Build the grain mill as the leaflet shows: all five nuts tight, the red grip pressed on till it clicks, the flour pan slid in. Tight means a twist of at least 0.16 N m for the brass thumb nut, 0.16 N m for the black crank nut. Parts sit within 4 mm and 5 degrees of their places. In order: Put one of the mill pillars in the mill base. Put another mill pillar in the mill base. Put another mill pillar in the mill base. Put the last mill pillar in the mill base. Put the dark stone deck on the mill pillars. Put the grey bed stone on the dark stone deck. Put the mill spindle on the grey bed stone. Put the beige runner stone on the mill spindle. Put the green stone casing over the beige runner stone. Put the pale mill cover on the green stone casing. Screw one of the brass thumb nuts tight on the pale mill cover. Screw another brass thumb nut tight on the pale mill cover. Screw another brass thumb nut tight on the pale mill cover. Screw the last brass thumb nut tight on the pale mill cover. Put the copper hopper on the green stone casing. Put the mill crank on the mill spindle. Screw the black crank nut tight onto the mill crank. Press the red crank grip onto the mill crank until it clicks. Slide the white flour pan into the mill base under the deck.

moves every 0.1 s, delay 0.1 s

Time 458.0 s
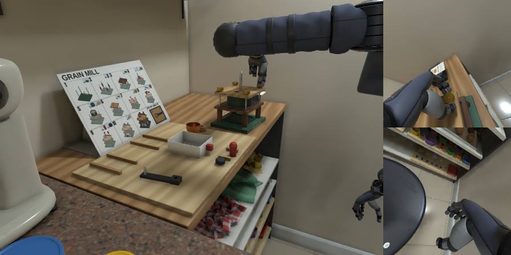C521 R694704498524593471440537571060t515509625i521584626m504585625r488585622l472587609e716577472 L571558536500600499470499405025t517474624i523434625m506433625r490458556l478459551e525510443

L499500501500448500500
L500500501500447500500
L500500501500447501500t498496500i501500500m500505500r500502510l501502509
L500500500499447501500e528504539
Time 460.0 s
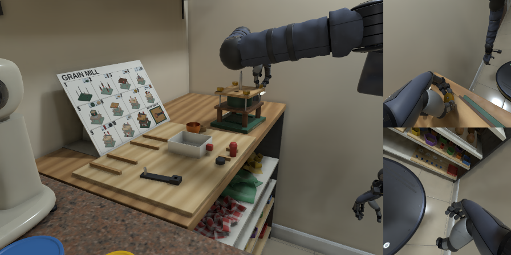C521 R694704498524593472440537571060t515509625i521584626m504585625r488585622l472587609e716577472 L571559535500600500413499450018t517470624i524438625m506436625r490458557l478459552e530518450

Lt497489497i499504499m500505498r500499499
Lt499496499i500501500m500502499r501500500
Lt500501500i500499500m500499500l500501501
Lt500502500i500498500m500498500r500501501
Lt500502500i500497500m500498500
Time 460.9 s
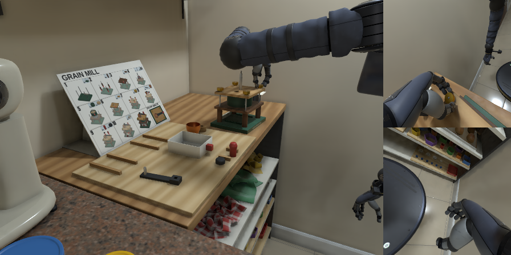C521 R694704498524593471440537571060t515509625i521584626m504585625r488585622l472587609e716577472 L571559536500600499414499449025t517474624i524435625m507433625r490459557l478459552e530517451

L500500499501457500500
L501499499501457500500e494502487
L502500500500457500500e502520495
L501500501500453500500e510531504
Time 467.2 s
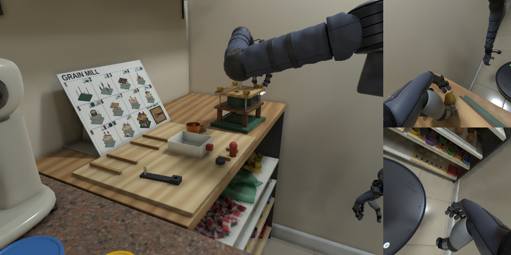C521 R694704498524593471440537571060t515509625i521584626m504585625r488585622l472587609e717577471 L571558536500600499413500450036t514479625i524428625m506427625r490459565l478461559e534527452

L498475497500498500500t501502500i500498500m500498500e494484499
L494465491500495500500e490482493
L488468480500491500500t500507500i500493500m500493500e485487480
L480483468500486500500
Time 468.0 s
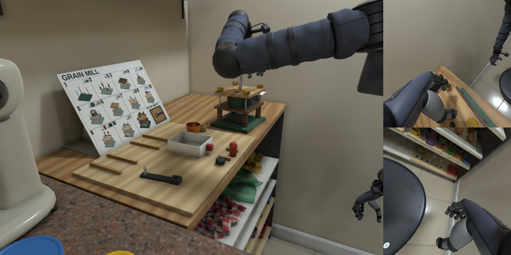C521 R694704498524593472440537571060t515509625i521584626m504585625r488585622l472587609e716577472 L560546519500600500430500429054t515488625i524418625m506419625r490459565l478461559e523522431

L464509463499488500500t500504500i500497500
L462507465499489500500i500498500e496494452
L459506468500490500500e499493456
L457506470500490500500e501492460
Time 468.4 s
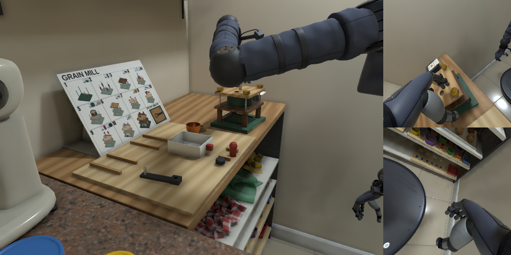C521 R694704498524593471440537571060t515509625i521584626m504585625r488585622l472587609e716577472 L544550502500600500444500417065t515493625i524413625m506413625r490459565l478461559e520521408

L455508475500488500500
L454511479499485500500
L454512485499483500500
L455514491500483500500
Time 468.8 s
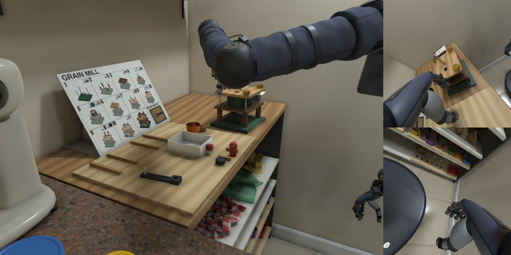C521 R694704498524593471440537571060t515509625i521584626m504585625r488585622l472587609e717577471 L525553491500600500461500408066t515494625i524413625m506413625r490459565l478461559e521519393

L457520495500483500500
L461527496500482501500
L468534497500484501500
L478539498500487501500
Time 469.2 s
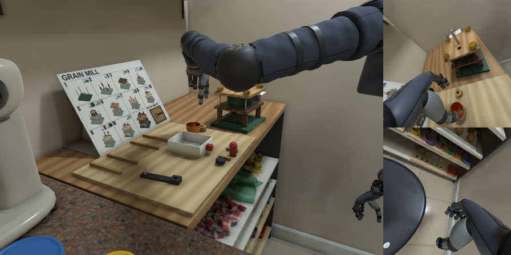C521 R694704498524593471440537571060t515509625i521584626m504585625r488585622l472587609e717577471 L506562487501600500486500401066t515494625i524413625m506413625r490459565l478461559e523520389

L488537499500491501500
L495528500
L499516500500498500500
L500506500
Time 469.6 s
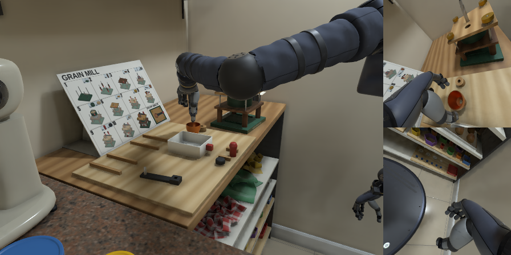C521 R694704498524593471440537571060t515509625i521584626m504585625r488585622l472587609e717577471 L500576487500600500500500400066t515494625i524413625m506413625r490459565l478461559e524524389

hold
hold
L501508502
L501516503501500501500
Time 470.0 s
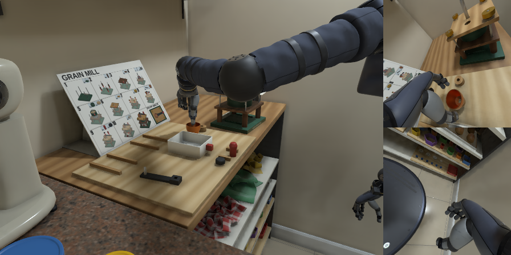C521 R694704498524593471440537571060t515509625i521584626m504585625r488585622l472587609e717577471 L499578487500600500501500400066t515494625i524413625m506413625r490459565l478461559e524525389

L501519502
L500517500
L500510499e500500502
L500503500
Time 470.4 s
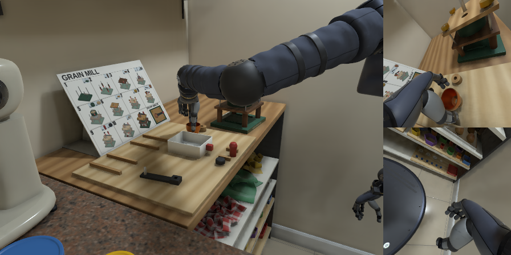C521 R694704498524593471440537571060t515509625i521584626m504585625r488585622l472587609e717577471 L500586487500600501501501400066t515494625i524413625m506413625r490459565l478461559e525528389

hold
hold
L502499500t500497500i500504500m500504500
L503499500t500489500i500512500m500512500
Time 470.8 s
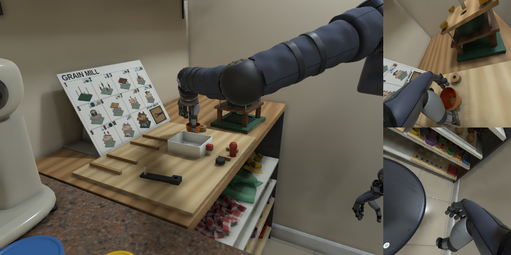C521 R694704498524593471440537571060t515509625i521584626m504585625r488585622l472587609e716577472 L500587487499600501501501400066t515494625i524413625m506413625r490459565l478461559e525527390

Lm500512500
Lt500490500i500512500m500512500
L500500500t500500499i500500499m500500499
Lt501493499i500501499m500502499r500500498l500500498
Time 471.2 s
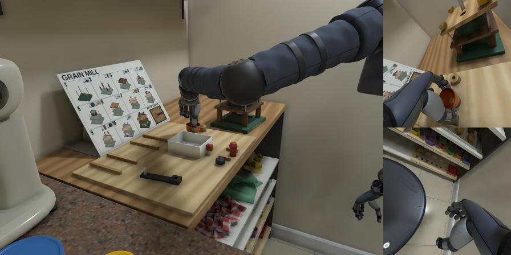C521 R694704498524593471440537571060t515509625i521584626m504585625r488585622l472587609e716577472 L500586487499600501501501400048t515487625i524424626m506423626r490459565l478461559e525527389

Lt501485498i499503499m500504498r500500497l501500497
Lt501484498i499505500m500506499
Lt501483497i499509499m499510498r500500497l501499497
L500499500i499510499m499511498r500500497
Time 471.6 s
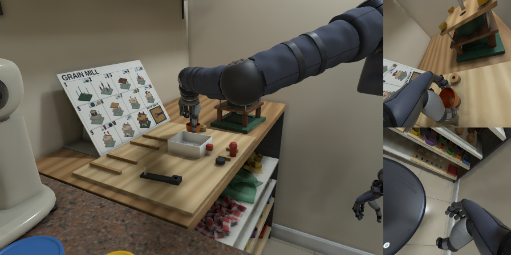C521 R694704498524593471440537571060t515509625i521584626m504585625r488585622l472587609e716577472 L500586487500600501501501400047t515485624i524424625m507422625r490459563l479461557e525527389

L500495500l500500498
L500490500t501483498r500500497l500500498
L500483500l500500498
L501478500
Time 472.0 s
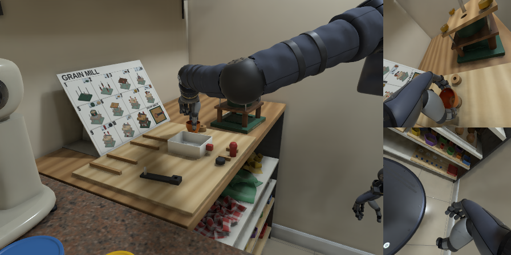C521 R694704498524593471440537571060t515509625i521584626m504585625r488585622l472587609e716577472 L500584487500600501501501400046t515486624i523425625m506424625r490459559l479460554e525526389

L501478500t500481497r500499498l500499498
L500482500
L500490500
Lt501482497r499499499l500499499
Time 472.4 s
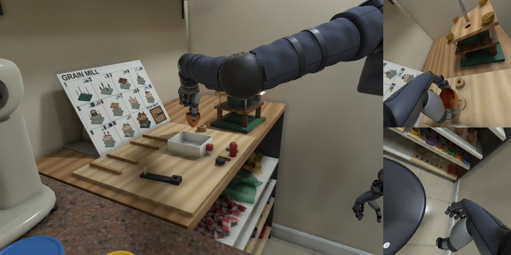C521 R694704498524593471440537571060t515509625i521584626m504585625r488585622l472587609e716577472 L500575487499600501501501400046t514486624i523425625m506424625r491459557l478459552e524523388

hold
hold
L500490500500499500500
L502478501500498500500
L508466504500495500500
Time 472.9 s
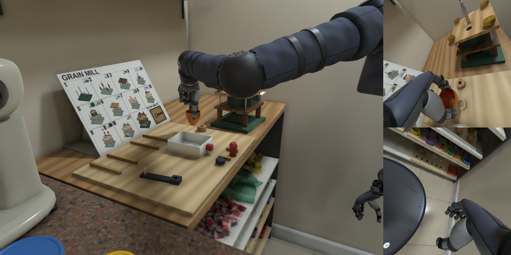C521 R694704498524593471440537571060t515509625i521584626m504585625r488585622l472587609e716577472 L500572488500600501502501400046t514486624i523425625m506424625r490458556l478458551e524523388

L516460509500493499500
L528464517500491500500
L538473524500490500500
L542479529500490499500
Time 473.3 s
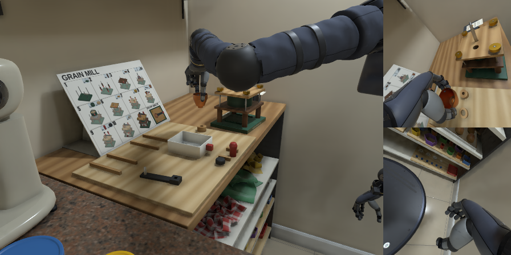C521 R694704498524593472440537571060t515509625i521584626m504585625r488585622l472587609e716577472 L509558493500600501513501401046t514486624i523425625m506424625r490458556l478458551e522519389

L541480532500490499500e494501534
L539480534500490500500e495500542
L538479534500489500500e497500547
L538477534500489499500e500498551
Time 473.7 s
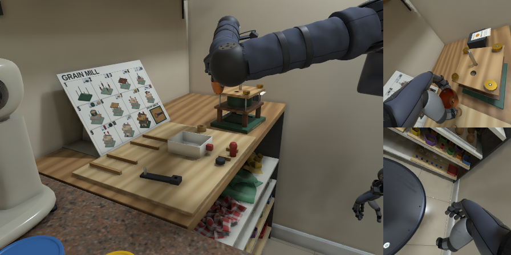C521 R694704498524593471440537571060t515509625i521584626m504585625r488585622l472587609e716577472 L527549507500600501528501404046t514486624i523425625m506424625r490458556l478458551e520520403

L536478533500489500500
L533488531500489500500
L529500527500489500500
L518511516500491500500
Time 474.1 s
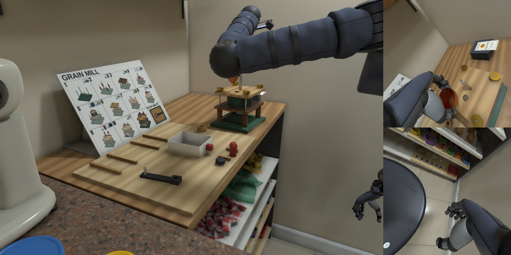C521 R694704498524593471440537571060t515509625i521584626m504585625r488585622l472587609e716577472 L542542521500600501544500410046t514486624i523425625m506424625r490458556l478458551e521519425

L507515506500495500500
L501511500500498500500
hold
L500500499
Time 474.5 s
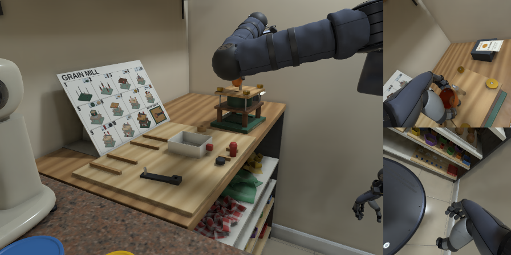C521 R694704498524593471440537571060t515509625i521584626m504585625r488585622l472587609e716577472 L545547524500600501550500414046t514486624i523425625m506424625r490458556l478458551e524522432

hold
hold
L500501499502500500500
L501503497504500501500
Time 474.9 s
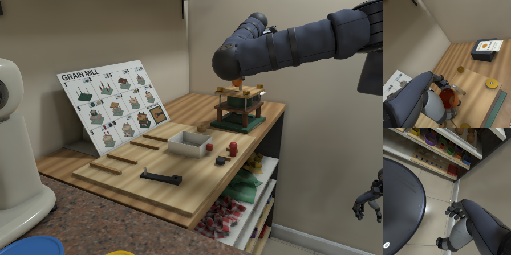C521 R694704498524593471440537571060t515509625i521584626m504585625r488585622l472587609e716577472 L545547524500600501550501414046t514486624i523425625m506424625r490458556l478458551e524522432

L501506496507500503500
L502508496508500503500
L502508497507500503500
L501506498505500502500
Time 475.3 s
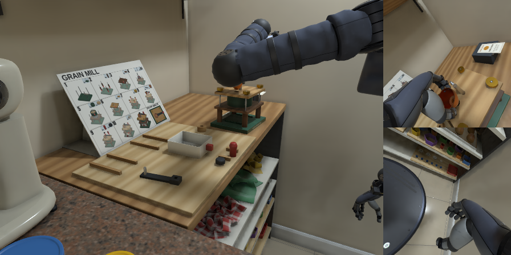C521 R694704498524593471440537571060t515509625i521584626m504585625r488585622l472587609e716577472 L545550523497599511550511414046t514486624i523425625m506424625r490458556l478458551e523525427

L500506499503500501500
L500506499
L501503499
L501501498
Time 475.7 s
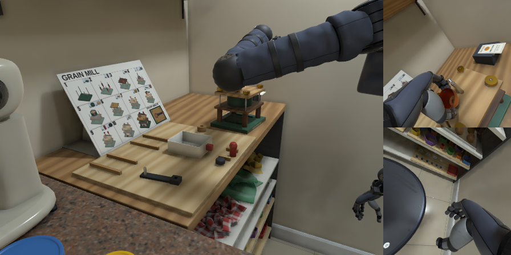C521 R694704498524593471440537571060t515509625i521584626m504585625r488585622l472587609e716577472 L545552522495599515550515415046t514486624i523425625m506424625r490458556l478458551e524528424

L502501498
hold
L500501500498500499500
L499502502495500497500e499494506
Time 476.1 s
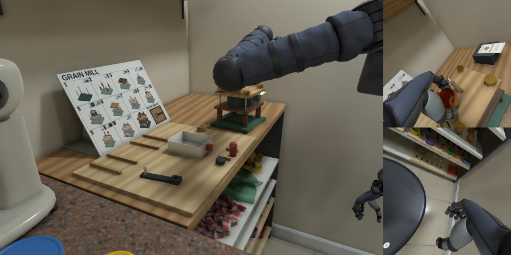C521 R694704498524593471440537571060t515509625i521584626m504585625r488585622l472587609e716577472 L546553522495599515550515415046t514485624i523425625m506423625r490458556l478458551e524528424

L499502503493500496500
L498502503493500496500
L498501503494500496500
L499501502495500497500
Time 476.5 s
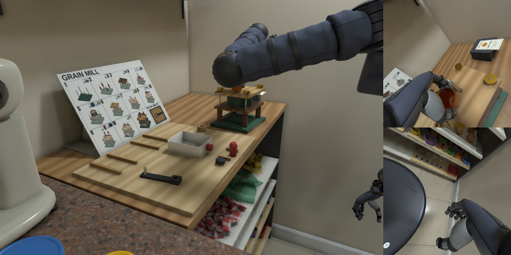C521 R694704498524593471440537571060t515509625i521584626m504585625r488585622l472587609e716577472 L545554523501600505551504414046t514485624i523425625m506423625r490458556l478458551e524526427

L499500501497500498500
L500500500
L500500500
hold
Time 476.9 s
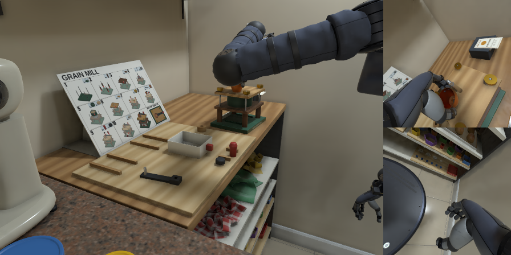C521 R694704498524593471440537571060t515509625i521584626m504585625r488585622l472587609e716577472 L545554523503600501551500414046t514485624i523425625m506423625r490458556l478458551e524525429

Lt501487498i499506499m501508498r500499499
L500501500t500495500i500502500m500503500r500499500
Lt500501500i500499500m500499500r500501500
Lt500502500i500498500m499498500r500501500
Lt500503500i500496500m500496500
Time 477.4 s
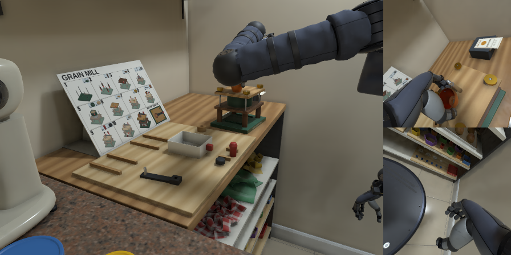C521 R694704498524593471440537571060t515509625i521584626m504585625r488585622l472587609e716577472 L545554523503600502551500414048t514487624i523425626m506423625r490458556l478458551e524525429

Lt500504500i500496500m500496500
Lt500508500i500490500m500491500r500501502l500502504
Lt501505500m500493500r500501506l500501503
Lr500501505l501502506
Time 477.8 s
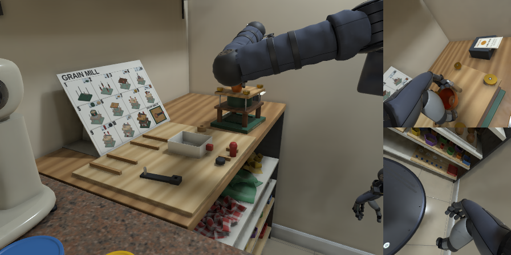C521 R694704498524593471440537571060t515509625i521584626m504585625r488585622l472587609e716577472 L545554523503600501551500414058t514491624i523419626m506417625r490459557l478459552e524525429

Lt501500500m501499500
Lr500500502l500500503
Lr500500502l500500502
Lr500500502
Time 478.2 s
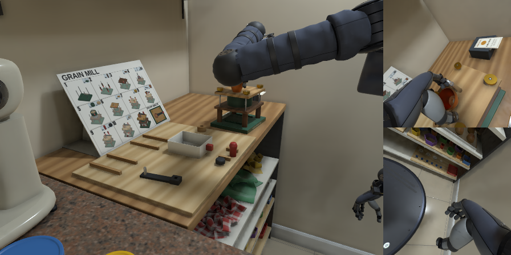C521 R694704498524593471440537571060t515509625i521584626m504585625r488585622l472587609e716577472 L545554523503600501551500414066t515494624i523413625m507413625r490460563l478460558e524525429

Lr500500502
Lr500500502l501500501
Lr500500502
L500498500
L500490500
L500480499500499500500t500499500
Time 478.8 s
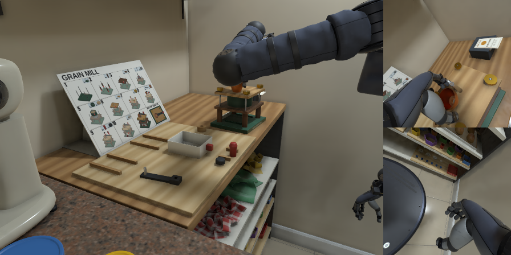C521 R694704498524593471440537571060t515509625i521584626m504585625r488585622l472587609e716577472 L545554523503600501551500414066t515494624i523413625m507413625r490460566l479461559e524525429

L498468497500493500500
L496460494500487501500t500497500i500502500m500502500
L492463488499484501500t500495500m500503500
L487471481499482500500t500497500i500503500m500503500
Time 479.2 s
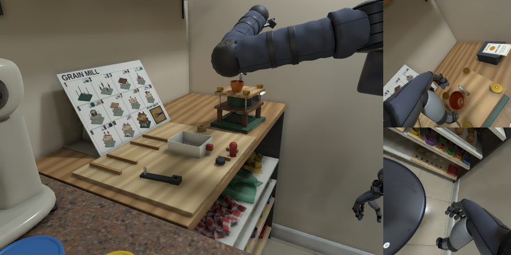C521 R694704498524593471440537571060t515509625i521584626m504585625r488585622l472587609e716577472 L544539521502600502561500421064t515492624i523414625m507414625r490460566l479461559e523520432

L481480475500482500500t500497500i500501500e494486489
L478488471500482500500t500492500i500504500m500504500r500500498l500500499
L477495468499481500500t500496500i500505500m500505500r500500501l500500501e493489478
L476500466499482500500t500496500m500505500r500500501e493486472
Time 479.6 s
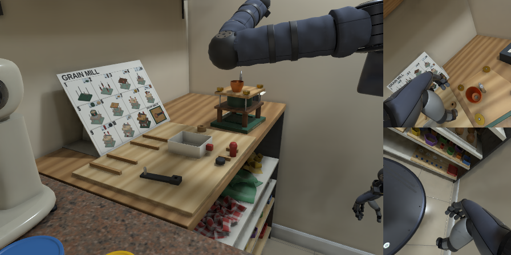C521 R694704498524593471440537571060t515509625i521584626m504585625r488585622l472587609e717577471 L535532510502600503581500441054t515486625i523417625m507418625r490460565l479461559e521514428

L475504465499482500500t500497500i500505500m500505500l500500501e493483467
L476506463499481500500t500498500i500501500m500501500e495486467
L476507462500481500500t500492499i500504500m500504499r500500498l500500498e497487465
L476508462500482500500t499500500i500501500m500501500r500500499l500500499e499491465
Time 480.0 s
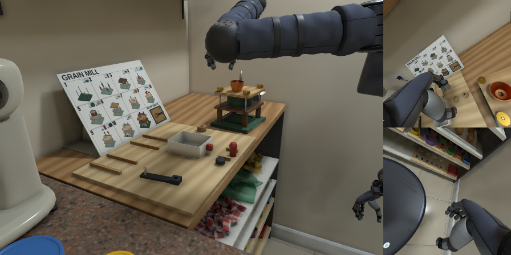C521 R694704498524593471440537571060t515509625i521584626m504585625r488585622l472587609e717577471 L526533496501600502593500463046t515483625i523422626m507422625r490460566l479461560e518508415

L477510461499482500500t500496499i500503499m500503499e501498468
L478511461499482500500t499500500i500503500m500503500r500500501l500500501e503502471
L479512461499482500500t500496500m500502500e504502470
L479513460499481500500t501491499i500505500m500504500r500500498l501500498e505501469
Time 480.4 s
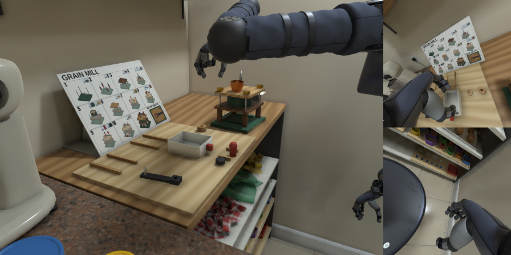C521 R694704498524593471440537571060t515509625i521584626m504585625r488585622l472587609e716577472 L516537479501600502599500490040t515480624i523425625m506425625r490460565l478461559e518507400

L479514459499481500500t500499500i500501500m500501500r500500501l501500500
L479515460499482500500t500503500r500500501
L480516460499482500500
L481516460500482500500
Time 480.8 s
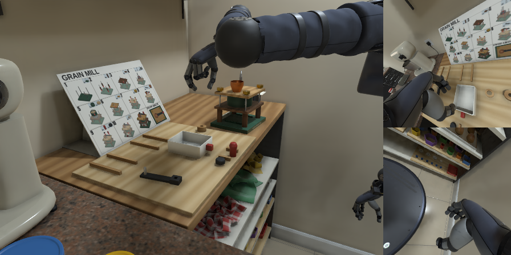C521 R694704498524593471440537571060t515509625i521584626m504585625r488585622l472587609e716577471 L507544462500600502598500518034t515477624i523427625m506428625r490460566l479461559e521507386

L482517460500482500500
L483518460499481500500
L484518460499481500500
L484519461499482500500
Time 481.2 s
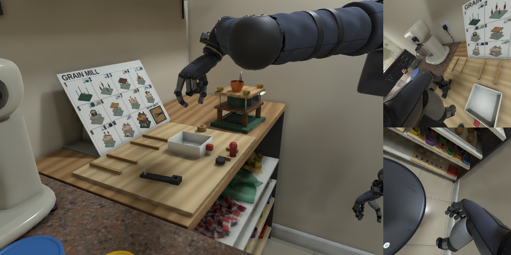C521 R694704498524593471440537571060t515509625i521584626m504585625r488585622l472587609e716577471 L498552442500600501588499547037t515480624i523427625m506427625r490460566l479461560e526506374

L485521461499482500500
L487522461500481500500
L488523463500481500500
L489525465499482500500
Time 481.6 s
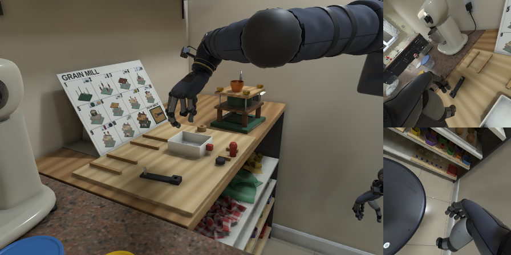C521 R694704498524593471440537571060t515509625i521584626m504585625r488585622l472587609e716577471 L492561425500600501571499570037t515480624i523427625m506427625r490460566l479461560e531504366

L490528469499482500500
L491531473500482500500
L493535478500482500500
L495536484500484500500
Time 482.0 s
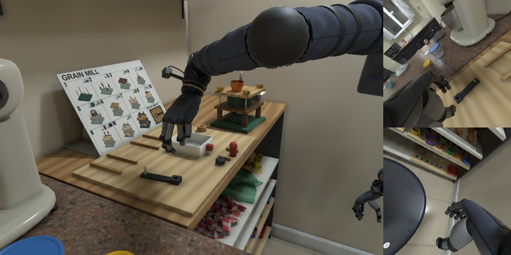C521 R694704498524593471440537571060t515509625i521584626m504585625r488585622l472587609e716577471 L488574411500600500550500587038t515480624i523427625m506427625r490460566l479461560e532504363

L497530491500488500500
L499521496499492500500
L500510500500496500500
hold
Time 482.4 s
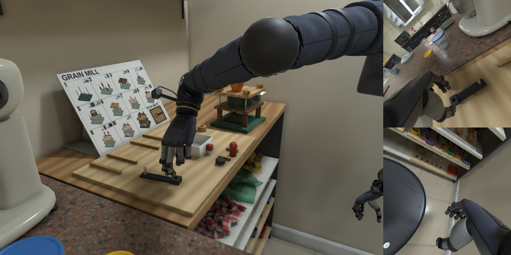C521 R694704498524593471440537571060t515509625i521584626m504585625r488585622l472587609e716577471 L486586408500600500535500594038t515480624i523427625m506427625r490460566l479461560e531508366

hold
L499507499
L497515499499501500500
L498518500
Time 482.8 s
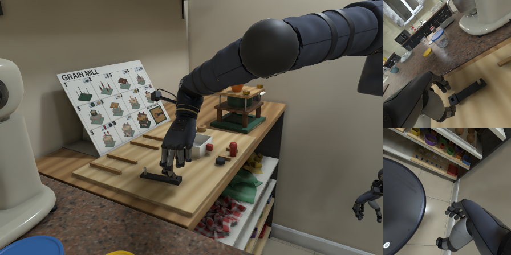C521 R694704498524593471440537571060t515509625i521584626m504585625r488585622l472587609e716577471 L486588408500600500534500594038t515480624i523427625m506427625r490460566l479461560e530509367

L499515501
L500509500
hold
hold
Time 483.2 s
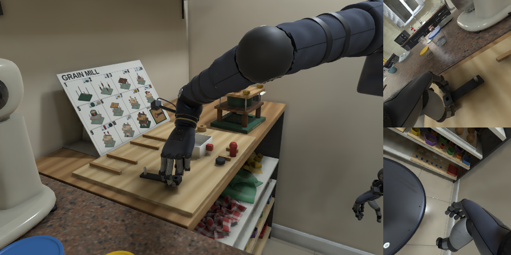C521 R694704498524593471440537571060t515509625i521584626m504585625r488585622l472587609e716577471 L486594408500600499535500594038t515480624i523427625m506427625r490460566l479461560e529511369

hold
Lt500493500i500508500m500508500
Lt500489500i500512500m500511500
Lt500489500m500511500
Lt500498500i500502500m500501500
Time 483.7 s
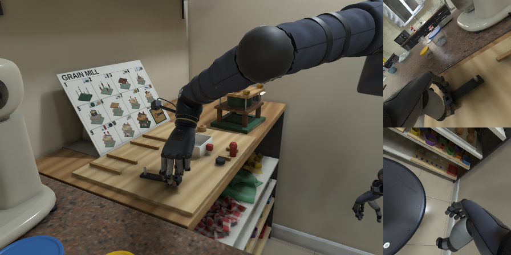C521 R694704498524593471440537571060t515509625i521584626m504585625r488585622l472587609e716577471 L486594408500600500535500594026t515474624i524433626m507433625r490460566l479461560e529511369

Lt501488497i499504498m499504498r500500498l500500498
L500500500t502477492i499509496m499508495r500500497
Lt503474490i498512495m499512494l500500497
Lt503473490i498514495m500514494r500500497
